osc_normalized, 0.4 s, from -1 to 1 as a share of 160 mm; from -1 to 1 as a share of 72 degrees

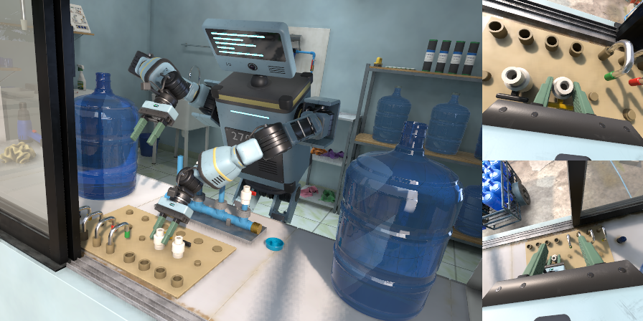R 600 -120 344, 67 0 -74, -1 -100 0, 60. L 611 -32 43, 66 -1 -75, 0 -100 1, 37. Base. Camera 1329 619 608, -84 -46 -29, -50 86 10

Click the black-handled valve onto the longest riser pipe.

[0.000, 0.000, 0.000, 0.000, 0.000, 0.000, -0.08, 0.002, 0.004, 0.013, 0.000, 0.000, 0.000, 0.99, 0.000, 0.000, 0.000]
